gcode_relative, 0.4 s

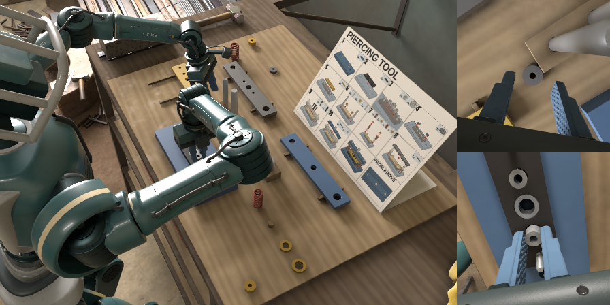R 432 -42 75, 0 1 -100, 97 -26 0, 17. L 621 125 69, 13 -22 -97, -86 -51 0, 42. Base. Camera -61 -720 1065, 43 48 -76, 74 -67 -1

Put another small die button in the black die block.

T1 G91 G1 X0.0 Y0.0 Z-2.7 A0.0 B0.0 C0.0 S0.0
